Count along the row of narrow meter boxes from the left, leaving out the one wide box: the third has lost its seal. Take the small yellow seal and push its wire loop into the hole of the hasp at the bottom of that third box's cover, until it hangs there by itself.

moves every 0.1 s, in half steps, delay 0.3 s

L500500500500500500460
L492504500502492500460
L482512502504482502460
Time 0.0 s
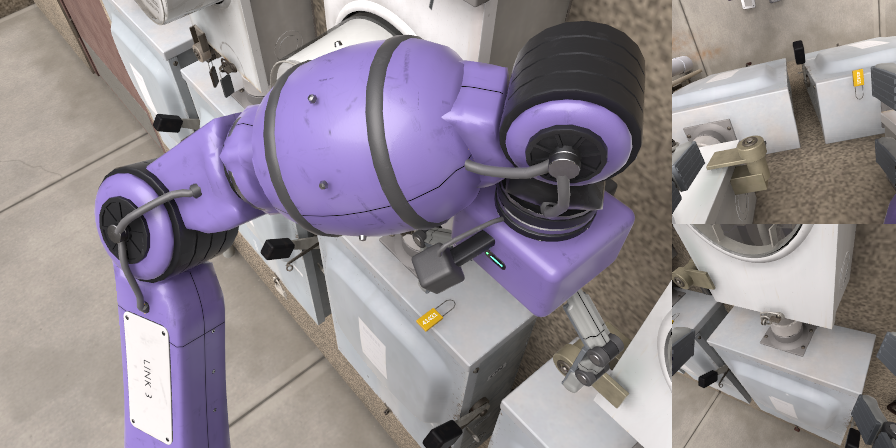C554 R559631250534550580578533447128e564655142 L528625313500600500440500580128e456604331

L470520502506470502500
L462526502506458502460e470512518
L458530504508448502460e472518526
L460532506510442500460e472518526
L464530506510440496474e468516522
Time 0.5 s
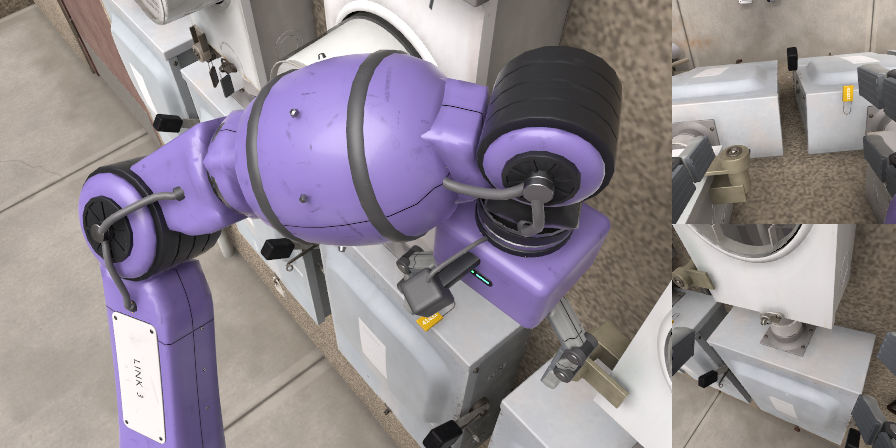C554 R559631250534550580578533447128e564655142 L523628313499600504427497568106e453605331

L468530506508440492500e468518522
L474528508506440488500e468520522
L478526508504440486500e474524526
L482526510504440484500e482532532
L486524510502440482500e488536534
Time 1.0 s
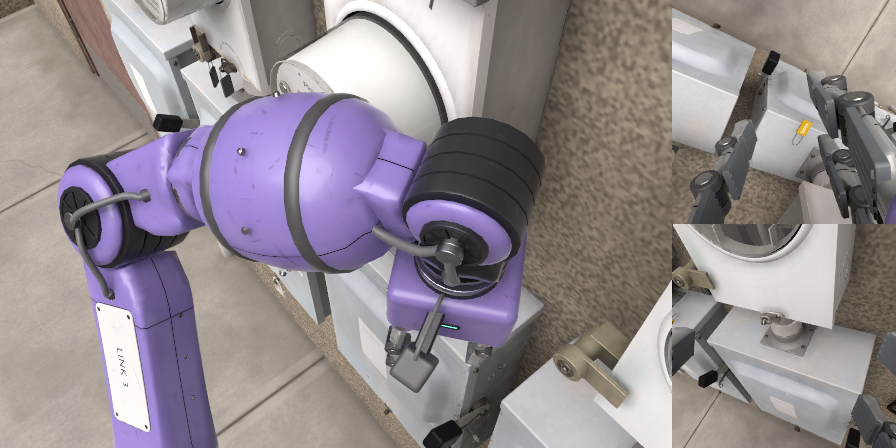C554 R559631250534550580578533447128e564655142 L513636315499599511402497519049e444609338

L490524512500440480500e490536534
L490522512500440480500e492534532
L492520512500442478500e486530526
L494522512498442476500e482528520
L496520514496442476500e476526516
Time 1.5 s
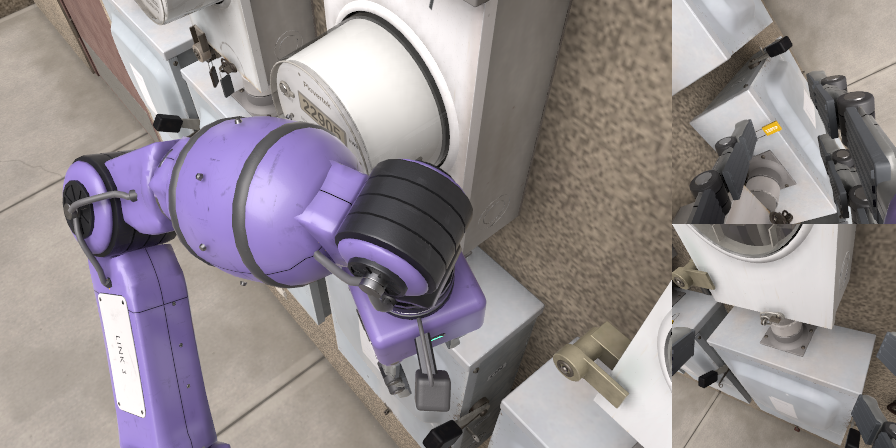C554 R559631250534550580578533447128e564655142 L509643318509598516408514464049e439618346

L498520516494444474500
L498520516494444474500
L498520516492444472500e474526514
L500520516490446472500
L500520520490446472500
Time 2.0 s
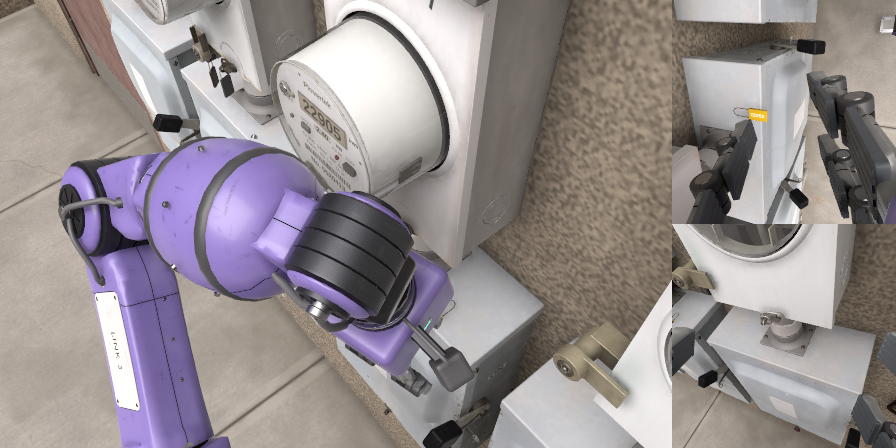C554 R559631250534550580578533447128e564655142 L508649321522595521445530422049e433625352

L500522520488446472500e474530512
L498522520486446470500
L498524520484446470500
L496526520484448470500
L496528522484448470500
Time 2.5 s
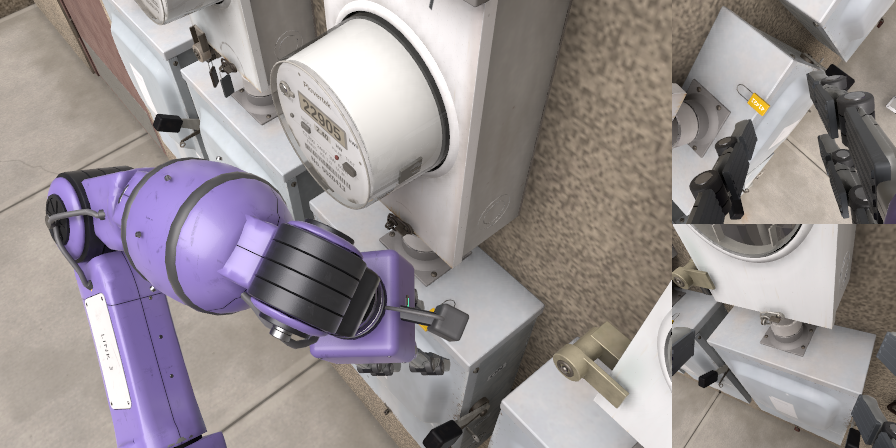C554 R559631250534550580578533447128e564655142 L508655326534590527500529404049e425633355

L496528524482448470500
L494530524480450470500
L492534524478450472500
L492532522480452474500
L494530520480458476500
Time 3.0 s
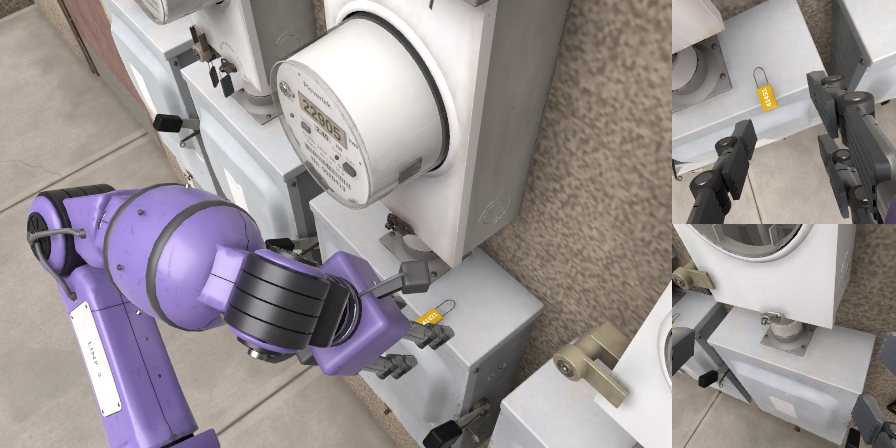C554 R559631250534550580578533447128e564655142 L507662332544583533552506415049e415641356

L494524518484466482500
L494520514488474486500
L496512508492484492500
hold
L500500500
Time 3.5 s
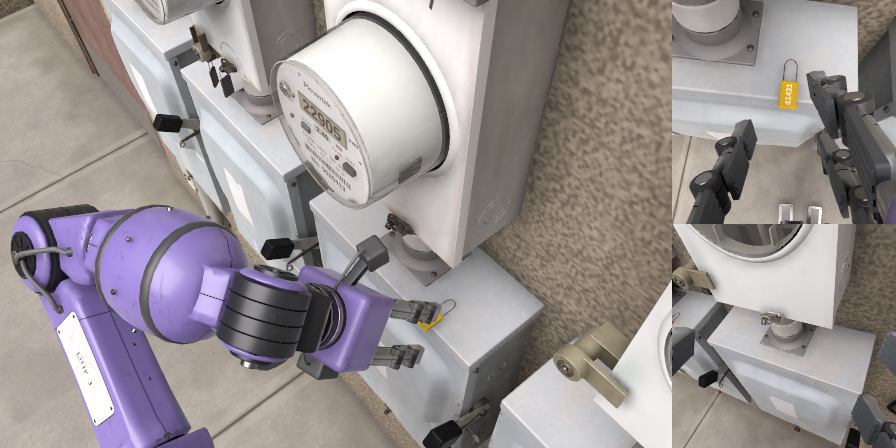C554 R558631250534550580578533447128e564655142 L505670338548579537579479442049e407649355

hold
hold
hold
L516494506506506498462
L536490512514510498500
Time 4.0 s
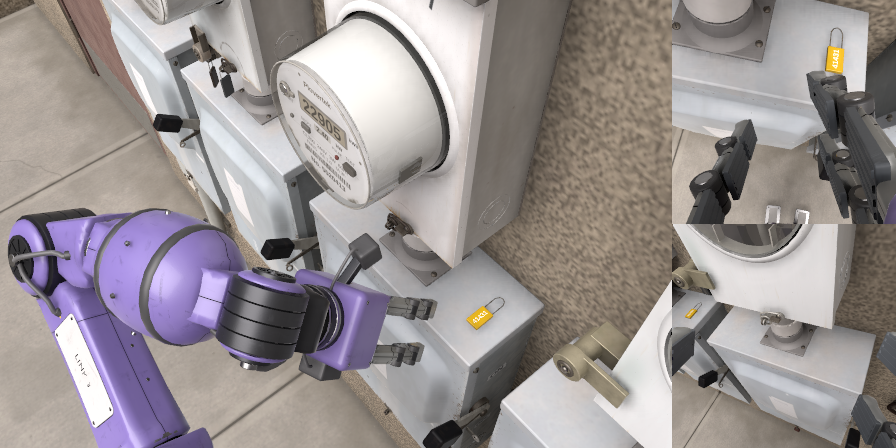C554 R559631250534550580578533447128e564655142 L504671339549579537581476447049e405650355

L550488519522516500500
L558488521526520498500
L560492523528520496500
L556496521528522496500
L552500519528522498500
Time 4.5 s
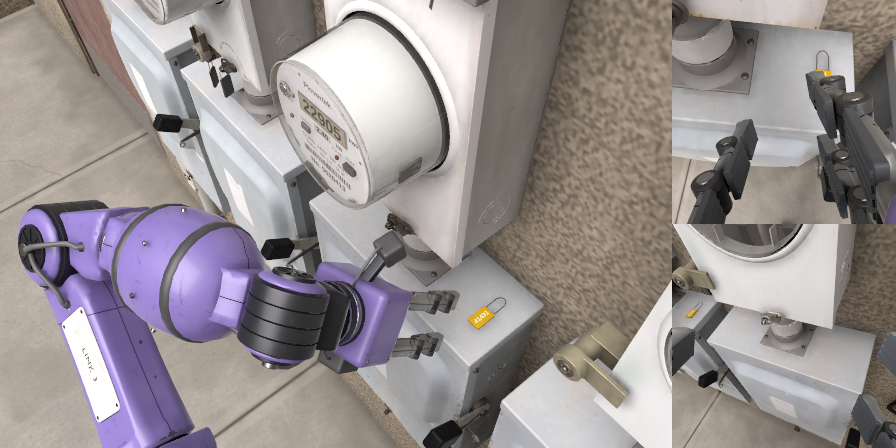C554 R559631250534550580578533447128e564655142 L513669342553574542575482437043e409648356

L548506519526520498500
L540510516518514498500
L530510512510508498500
L516506508
hold
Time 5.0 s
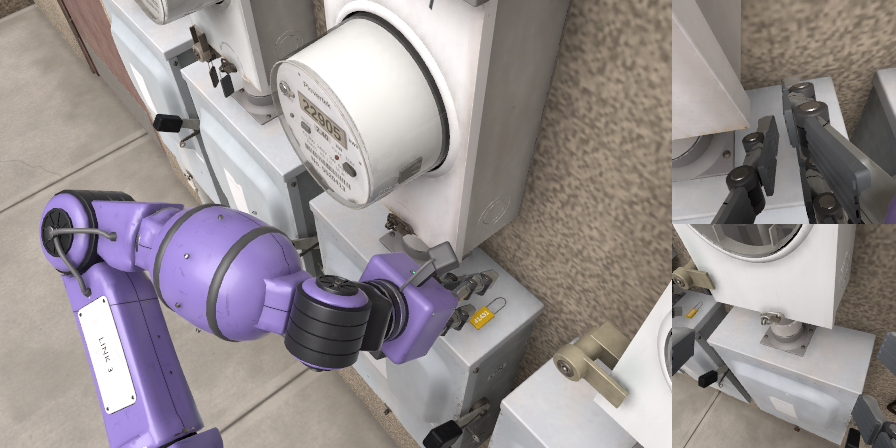C554 R559631250534550580578533447128e564655142 L527669347562562548562498422011e416646359

hold
hold
hold
L504500498
L510500498
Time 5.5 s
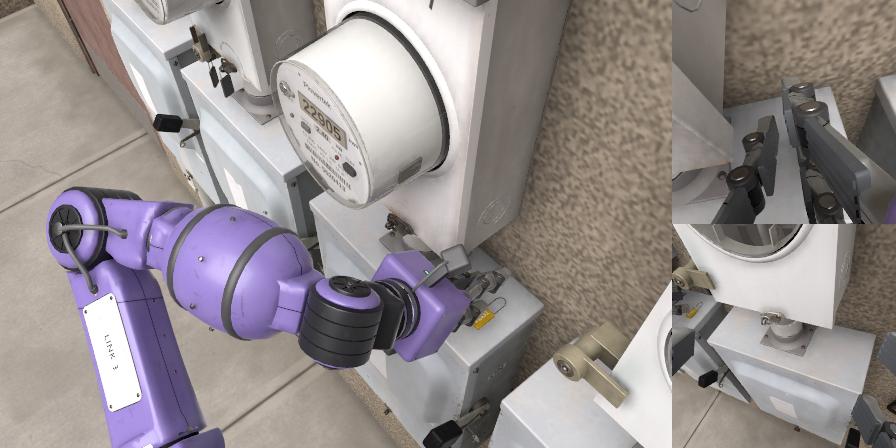C554 R558631250534550580578533447128e564655142 L530670348564560548560500420011e418646360

L510502498
L504506500
L500506500
L500506500
L500504500
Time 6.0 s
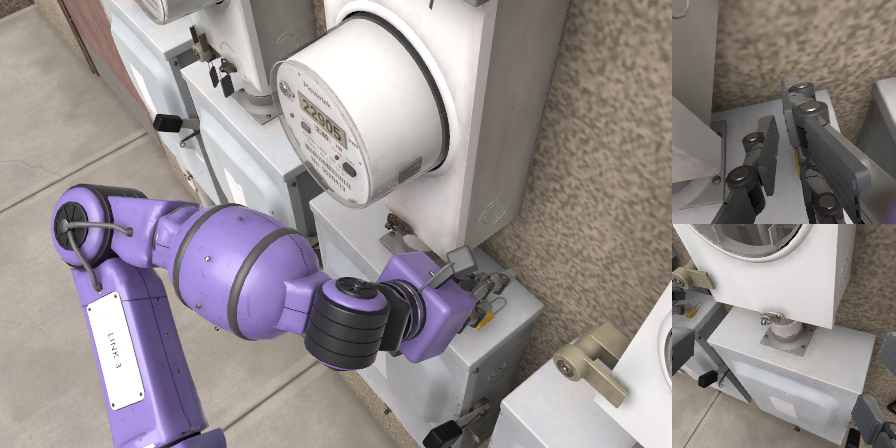C554 R559631250534550580578533447128e564655142 L532671348564560548560500420011e420646360

L500506500
hold
L500500500500500500500
hold
hold
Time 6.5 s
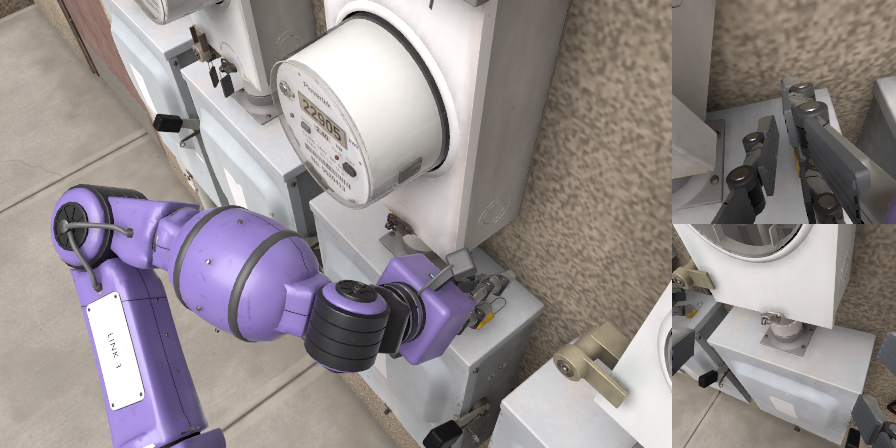C554 R558631250534550580578533447128e564655142 L531671348564560548560500420011e420646360

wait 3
L500502500
L500504500
L496504498498500502500
L490504496
L484504494498500504500
L478504494496500506500
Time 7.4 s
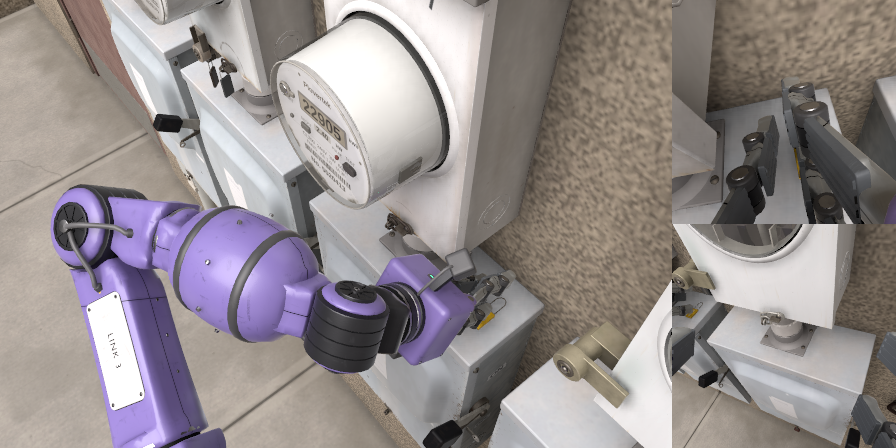C554 R558631250534550580578533447128e564655142 L531671348564560548560500420011e420646360

L476504494496500506500
L476504494496500506500
L476504492496500506500
L476504492496500506500
L476504492498500506500
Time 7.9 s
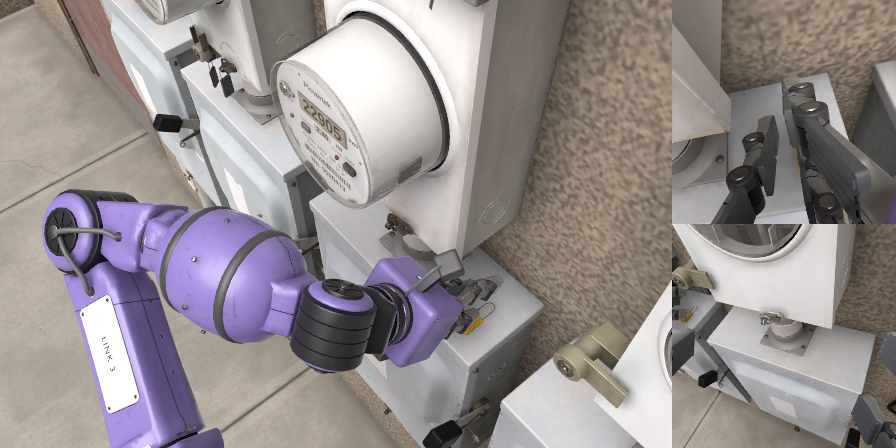C554 R559631250534550580578533447128e564655142 L527672346562563546560500420011e417647359

L478504494498500506500
L482504496496500506500
L486504496
hold
L496502500
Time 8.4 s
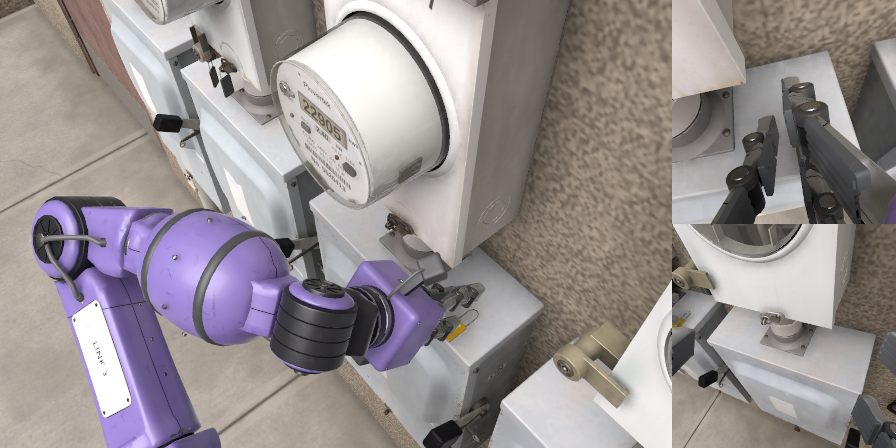C554 R559631250534550580578533447128e564655142 L521672344559567544560500420011e413648358

L498494500
L498486500500498502538
L496486500496494500500
L494490498490490498500
L490494492484484498500
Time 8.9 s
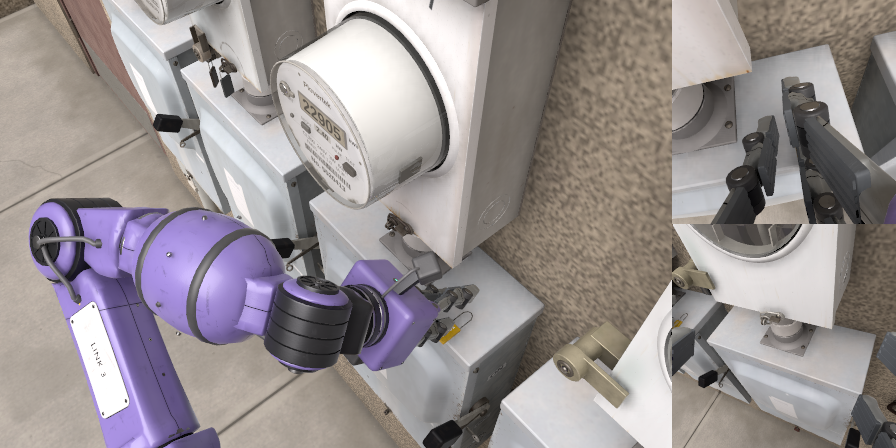C554 R559631250534550580578533447128e564655142 L520671344558568544560500420011e412648358

L484496488480480498500
L480498482480480498500
L476502478480478496500
L470508472480478496500
L468512470482480498500
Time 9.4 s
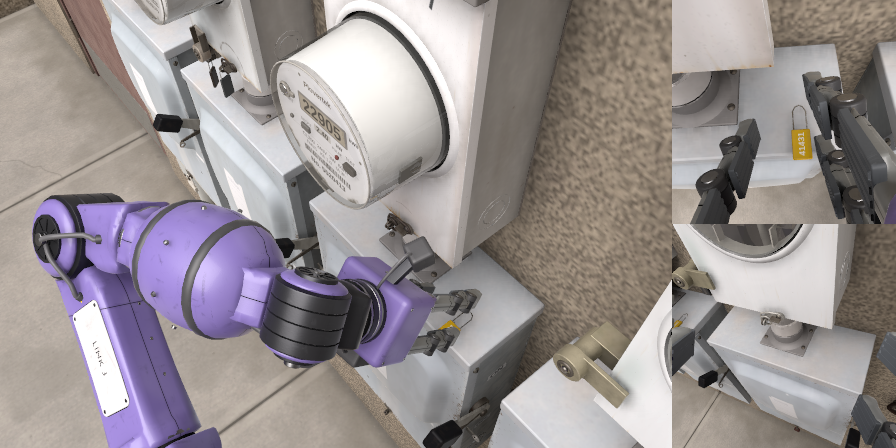C554 R559631250534550580578533447128e564655142 L517669342554573542570489430050e414647358

L472512472484484500500
L480510478488488500500
L490506490
L496502498498498500500
hold
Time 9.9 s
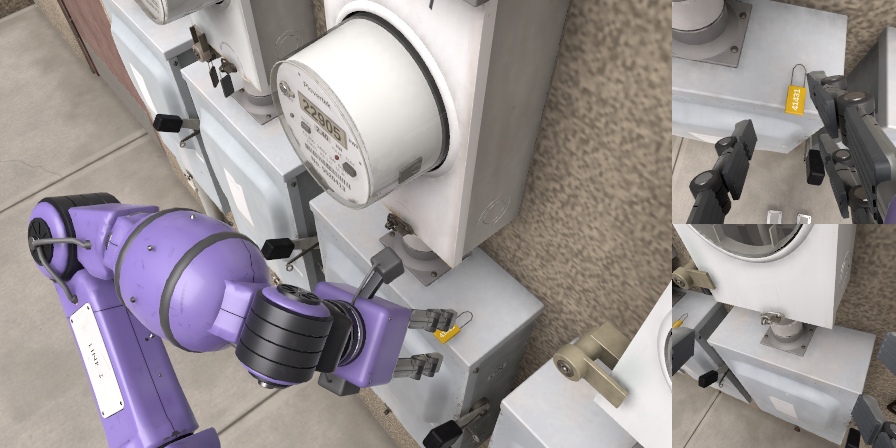C554 R558631250534550580578533447128e564655142 L509671334549578539581477446049e413646357

L500500500
L502500502500502500462
L508496510504506502500
L516492520510512504500
L524492526514518504500
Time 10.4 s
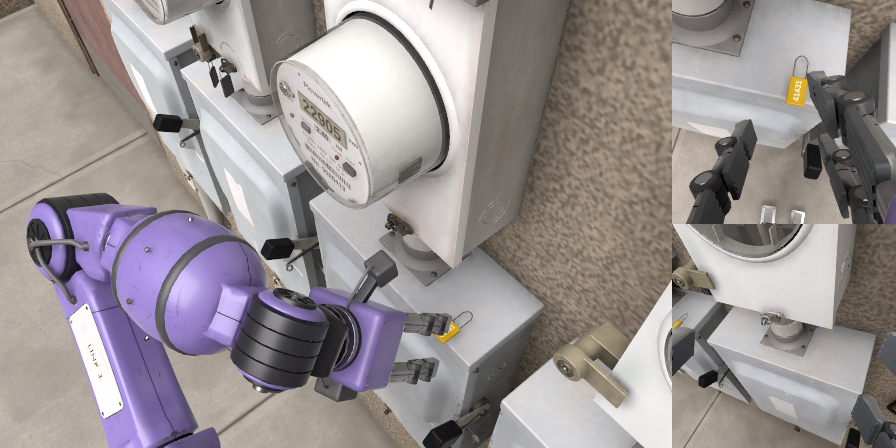C554 R558631250534550580578533447128e564655142 L508671333548579538582476448049e413646357

L530492530518520504500
L530494528520522504500
L530498524520524506500
L530502518520524506500
L528504516518522504500e502498500
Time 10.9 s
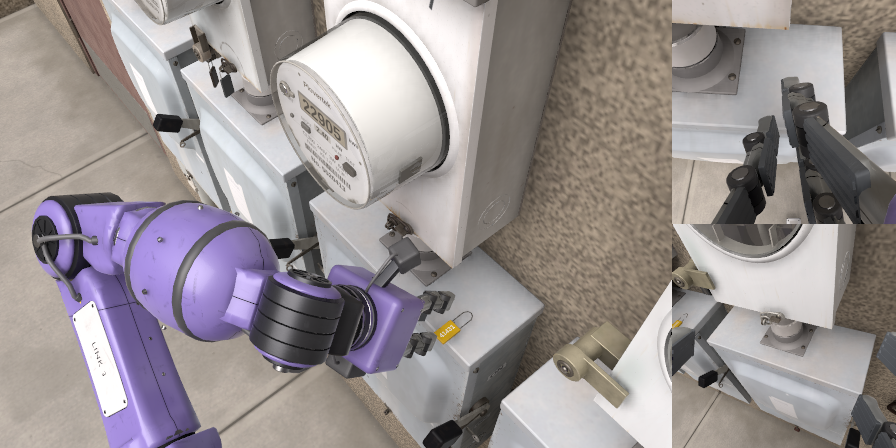C554 R559631250534550580578533447128e564655142 L514669340551576540574485434011e414646358

L524506514512516502500
L516508510508508500500
L508512504
L504512500
hold
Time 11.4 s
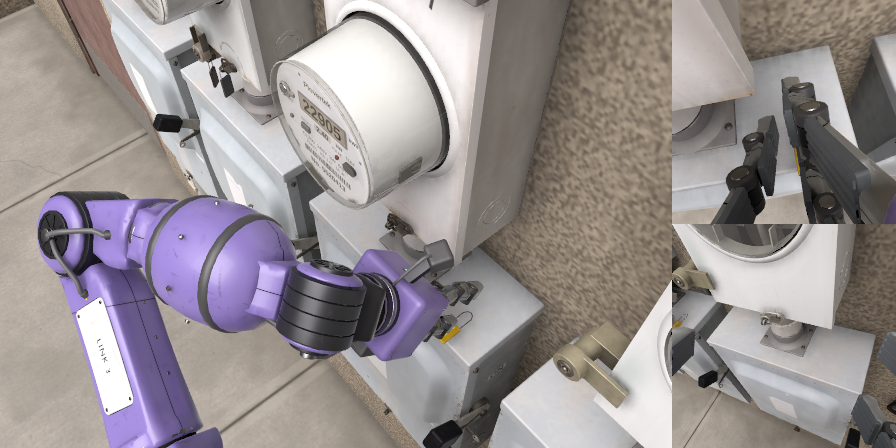C554 R559631250534550580578533447128e564655142 L521670344555572541561499421011e415646358

L498504500
L494504498
L492504494
L492504494
hold
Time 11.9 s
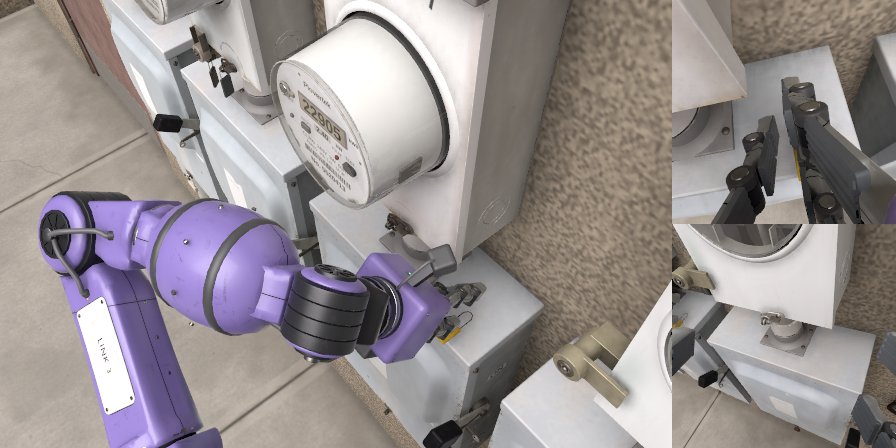C554 R559631250534550580578533447128e564655142 L522672345556572542560500420011e416647359

L498496498
L498488498498500502538
L496484498494494500500
L490490494488486498500
L482496486482478494500
